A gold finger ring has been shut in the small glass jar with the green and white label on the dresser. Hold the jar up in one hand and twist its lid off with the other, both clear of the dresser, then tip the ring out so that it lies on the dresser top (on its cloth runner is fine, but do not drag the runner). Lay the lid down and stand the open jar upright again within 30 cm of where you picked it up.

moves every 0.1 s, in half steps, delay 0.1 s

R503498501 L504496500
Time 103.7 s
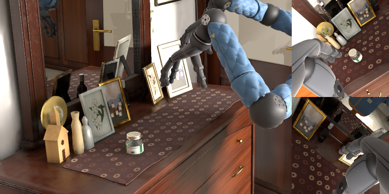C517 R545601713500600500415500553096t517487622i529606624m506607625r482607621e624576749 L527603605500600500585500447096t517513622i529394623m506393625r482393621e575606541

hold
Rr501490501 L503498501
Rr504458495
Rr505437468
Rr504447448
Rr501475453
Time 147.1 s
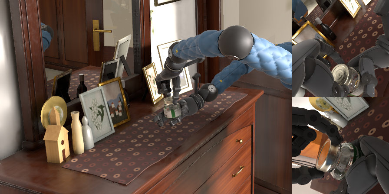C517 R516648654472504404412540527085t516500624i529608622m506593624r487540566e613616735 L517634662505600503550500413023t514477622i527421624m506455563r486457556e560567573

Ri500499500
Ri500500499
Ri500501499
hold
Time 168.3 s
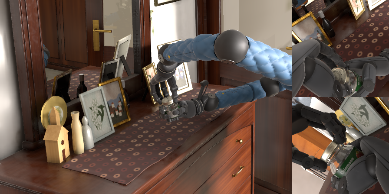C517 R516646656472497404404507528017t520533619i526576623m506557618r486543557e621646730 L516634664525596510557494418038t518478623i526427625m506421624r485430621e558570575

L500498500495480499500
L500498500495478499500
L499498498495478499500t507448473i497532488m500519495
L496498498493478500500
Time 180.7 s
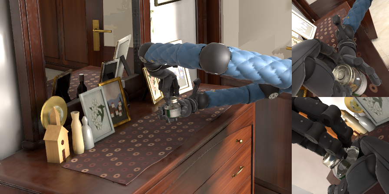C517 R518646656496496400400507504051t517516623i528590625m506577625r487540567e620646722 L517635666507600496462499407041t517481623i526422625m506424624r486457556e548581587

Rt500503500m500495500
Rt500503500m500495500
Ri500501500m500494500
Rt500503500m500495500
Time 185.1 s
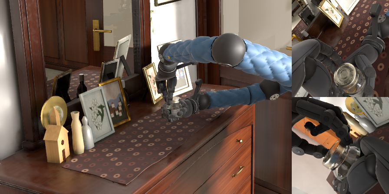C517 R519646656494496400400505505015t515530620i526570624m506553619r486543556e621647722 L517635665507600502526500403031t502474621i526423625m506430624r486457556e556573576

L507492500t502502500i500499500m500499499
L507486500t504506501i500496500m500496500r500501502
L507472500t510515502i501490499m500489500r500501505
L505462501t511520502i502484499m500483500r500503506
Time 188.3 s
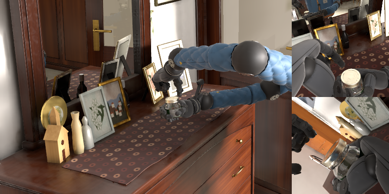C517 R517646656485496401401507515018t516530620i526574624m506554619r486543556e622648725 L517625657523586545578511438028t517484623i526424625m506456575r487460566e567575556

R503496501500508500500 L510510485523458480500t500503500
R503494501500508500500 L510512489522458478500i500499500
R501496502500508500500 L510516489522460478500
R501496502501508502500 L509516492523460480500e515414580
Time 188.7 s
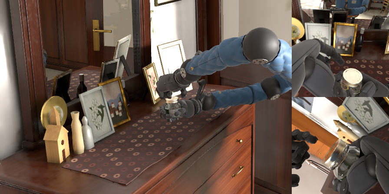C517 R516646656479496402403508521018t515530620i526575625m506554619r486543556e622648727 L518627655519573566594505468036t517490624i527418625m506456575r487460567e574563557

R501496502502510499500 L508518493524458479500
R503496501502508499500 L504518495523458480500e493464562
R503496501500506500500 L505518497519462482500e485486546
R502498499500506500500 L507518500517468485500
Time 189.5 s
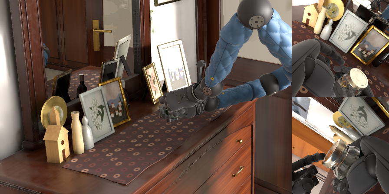C517 R515646656470496405405508530018t515530620i526575625m506554619r486543556e621645731 L519634654495549587597483515037t517490623i527418625m506456575r487460567e574548579

hold
L502498503
L501500509502500499500e488512495
L500502516e484518496
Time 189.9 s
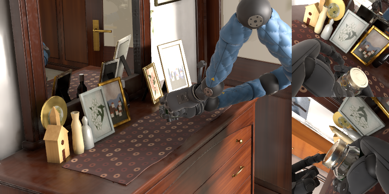C517 R515646656469496405405508530018t515530620i526575625m506554619r486543556e621645731 L519635654495549587597483516037t517490623i527418625m506456575r487460567e574548579

L500504519503500501500e480516502
R505496501 L501502521e479514512
L500500523503500501500e481510518
L500500523503500501500
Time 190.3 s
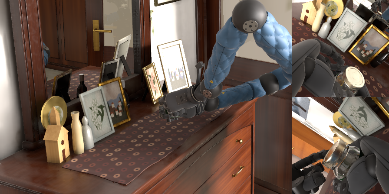C517 R515646657469496405405508530018t515530620i526575625m506554619r486543556e621645731 L518636658495547588597482516037t517490623i527418625m506456575r487460567e570551580

L502502522
L501498521
L501498518e489508509
L503498512e490512499
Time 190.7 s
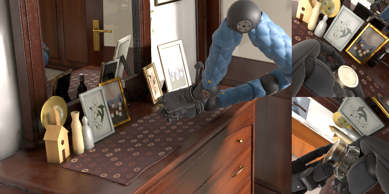C517 R515646657469496405405508530018t515530620i526575625m506554619r486543556e621645731 L518636663495546588597482515037t517490623i527418625m506456575r487460567e568551584

L503498505e492510498
Le495506499
L504496502
hold
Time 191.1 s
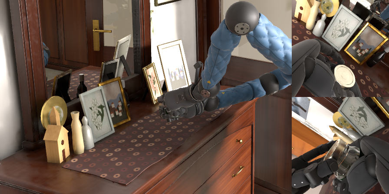C517 R515646657469496405405508530018t515530620i526575625m506554619r486543556e621645731 L518637665495546588597482515037t517490623i527418625m506456575r487460567e567552583

Lt500497500i500503500
L503496501t500495500i500505500
hold
Lt500496500i500505500
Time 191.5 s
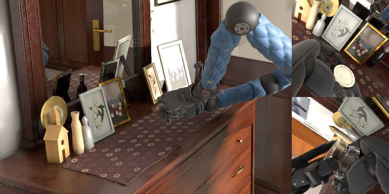C517 R515646657469496405405508530018t515530620i526575625m506554619r486543556e621645731 L518637665495546588597482515033t517488623i527420625m506456575r487460567e567552584

Lt500502500i500505500
Lt500501500i500501500
Lt501479497i498520496m500500498r500500498
Lt504458488i497539485m500500497r500500497
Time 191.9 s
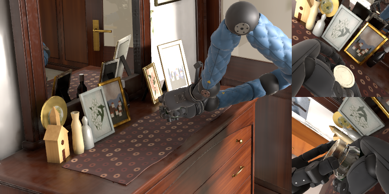C517 R515646657469496405405508530018t515530620i526575625m506554619r486543556e621645731 L517637665494546588597482515031t517488624i526424625m506456575r487460567e567552584

Lt506445476i495551472
Rt503533487i500491498m500488494 L504496502m500500497r500500497
Rt505537484i499488498m500486493 Lt508445474i495552469m500500497r500500497
R504494502500500500500t506541479i499486497m500484491 Li495553469m500500497r500500497
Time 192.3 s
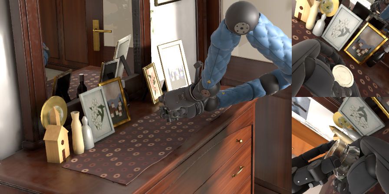C517 R515646656469496405405507531017t514530620i526574624m506554619r486543556e621645731 L518636665495546588597482516025t515482623i526425624m506456572r487460564e567552584

R505494501t506541480m500485492 L500498500t509448475i495554469m500500497r500500497
hold
Ri499491499m500486494 L498496501t509450476m500500497r500499497
hold
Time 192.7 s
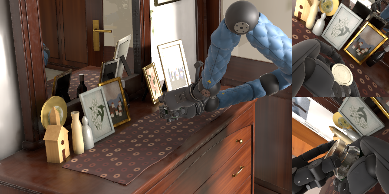C517 R515646657469496405405507531014t514531620i526570623m506553617r486543556e621645730 L518637666495546588597481516024t515480623i526423624m506456568r487460560e567552585

L500496500i495555470m500500497r500499498
L500498500
L498498501t510449476m500499498r500499499
hold
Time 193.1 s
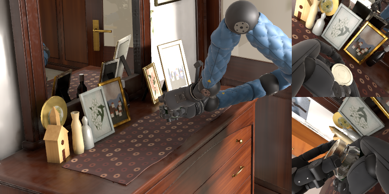C517 R515646657469496405405507531015t514530620i526571623m506553618r486543556e621645730 L518637666495546588597481516024t515480623i526423624m506456565r487459558e567552585

L499496503
hold
hold
L499496503
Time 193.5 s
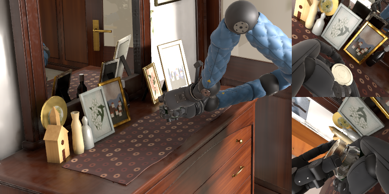C517 R515646657469496405405508531015t514530620i526571623m506553618r486543556e621645730 L518637666495546588597481516024t515480623i526423624m506455564r487458557e567552585

hold
hold
hold
R507494491
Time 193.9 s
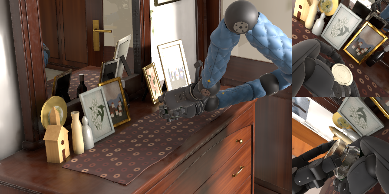C517 R515646657469496405405508531015t514530620i526571623m506553618r486543556e621645731 L518637666495546588597481516024t515480623i526423624m506455564r487458557e566552586

R505494485
R504494479502504499500
R504494475503508501500
R504492472503508501500e477454500
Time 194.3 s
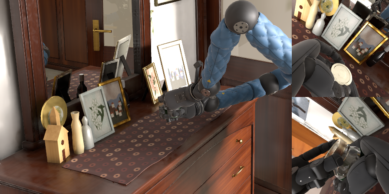C517 R514646656467496406406508532015t514531620i526571623m506553618r486543557e620643730 L518637666494547588597481516023t514479623i526423623m506455564r487458557e567552585

R503494470503510501500e474444495 Lt512450475m500501500r500499499
R503494470503512501500e474446487
R503494470504512500500e479456480
R503496470506508499500t509542478m500486494 Lt510449475i495553472
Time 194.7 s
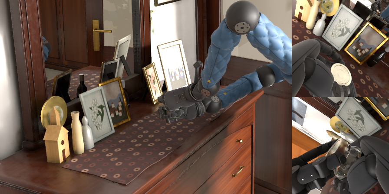C517 R513646655459495409409508540015t515531620i526571623m506553618r486543557e617635732 L517637665495547588597481516024t513479623i526424623m506454563r486457556e567552584

hold
R507496473
hold
R507494473503502498500
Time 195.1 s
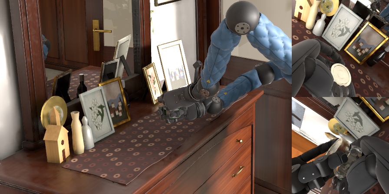C517 R513646654456496410410508543015t517532620i526572623m506553619r486543557e616633731 L517637665495547588597481515024t511479623i526424623m506453563r486457556e567552584

R504494472507510496500e485474479
R501494469510518494500e481468472
R498494469511526491500e480468463
R497496467513532490500e481474453
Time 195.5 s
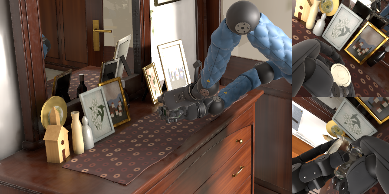C517 R512646654450498413413508549014t517532619i526572623m506553619r486543557e615632730 L517636665496547588597481515024t510479622i526425624m506453564r486457556e567552583

R497496467513534490500
R498496469511534491500
R499494470512530493500e489492439 Lt516449475m500502500
R500494472512526493500e493500441
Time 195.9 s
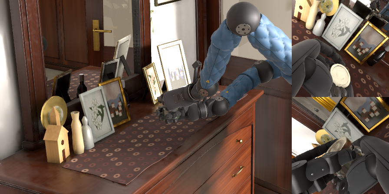C517 R510647655433503426426509567014t518532619i526572623m506554619r486543557e613629725 L517636664497547588597481514024t506479622i526426624m506452565r486457556e567553582

R502492471509518495500
R505492469507510496500
hold
hold
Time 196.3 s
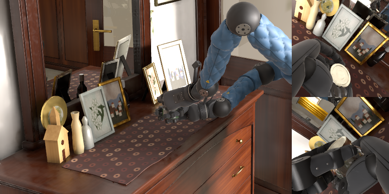C517 R509647656425506434434509575014t519532619i526573623m506554619r486543557e613631721 L517636664496547588597481515024t507479622i526425624m506452565r486457556e567553582

R506494475509508495500 L513498525505498504500
R510494485511512496500 L517500532508498505500
R514496496517518497500e492480479 L522500538510500506500
R517496506518522499500e491476477 L526498545513500506500e472526519
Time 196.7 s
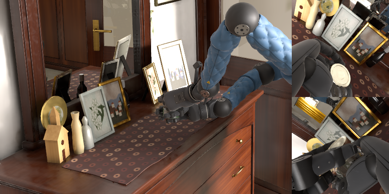C517 R509648657422507437438508578014t519532619i526573623m506553619r486543557e613631722 L517637665495545589597481515024t508479622i526425624m506452565r486457556e566553583

R519498512518526499500e492480479 L528498548516500507500e465532516
R518498515518526499500e494486478 L528498548516502507500
R515498514518524499500e496490477 L526498545515502505500
R514498512515522498500e496492477 L524496541513502506500e470534516
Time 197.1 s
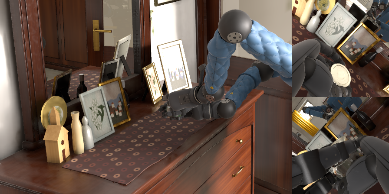C517 R512649666413510453452501588014t520532619i526573623m506553619r486542557e612627723 L521637672493536593597482514024t509479622i526425624m506452564r486457556e561559585

R512498505512516497500 L523496535510502506500e475534508
R509498495511512498500 L519496528508502505500e480526509
R505496488 L515494521505504504500i495553471m500502500e487516510
R503496482
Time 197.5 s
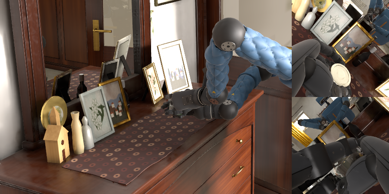C517 R514649672407512464464495593014t520532619i526573623m506553619r486542557e612627723 L524637676492530595598483514024t509479622i526425624m506452564r486457556e557564585

hold
hold
L510496508t510460485i496543482
L507496500t503485497i499516497m500501500
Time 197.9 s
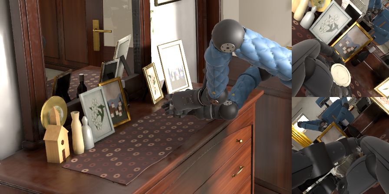C517 R514649673407511465464494593014t520532619i526573623m506553619r486542557e612627723 L524637676492529595598483513024t509479622i526425624m506452564r486457556e557564585

L506498490t500501500i500499500m500500501
L504498484i500498500
L504500484t499501500i500498500
L505500481t499502500i500499500
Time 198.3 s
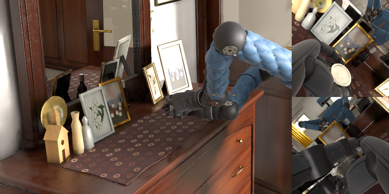C517 R514649670407512464464493593014t519532619i526572623m506553619r486543557e612627721 L524637673493529596598484512028t510481623i526422624m506452564r486457556e558566581

L505500469t501506500i500497500m500501502r500501502
L505496462t504508500i500495500m500501504r500501505
Rt505539481i499491500m500487495 L506490466t506511501i501489500m500503507r500501505
Rt504533486i500495501m500490497r500501499 L504486475495504503500t505507501i501492500m500502507r500501505
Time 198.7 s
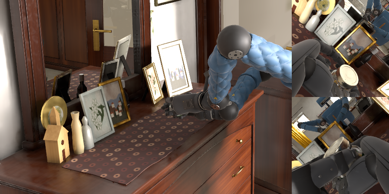C517 R514649670407513466464493593014t518532619i526572623m506553619r486543556e612627721 L524638667493529596598484512034t511486623i527417625m506453566r487458558e560567573

Rt503528490i500498501m500493498 L501478478483514510500i500498500m500502506r500501505
R504498500500498500500t504529489i500496500 L497470479471524517500t502501500i500503500r500501505
R504496495497490499500i500494500 L494466478466530520500i499505500
R501496490497480499500 L493466481464532521500m500500501
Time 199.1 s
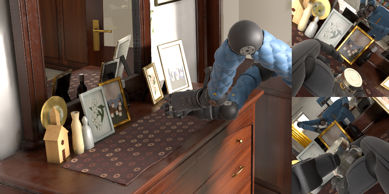C517 R514649670407514465464493593018t518530620i526576625m506554620r486543556e612627721 L524634662500539592600492503043t516493623i527411625m506456574r487459565e567562568

R501496486497470499500e506500534 L491466489462532522500
R501494483496464498500e508500542 L491468496462532522500
R501492483496458498500t503532487i499491499m500491496r500500501 L491472501462532522500
R501492478496452498500t504536483i499488498m500489494 L491474505462530522500
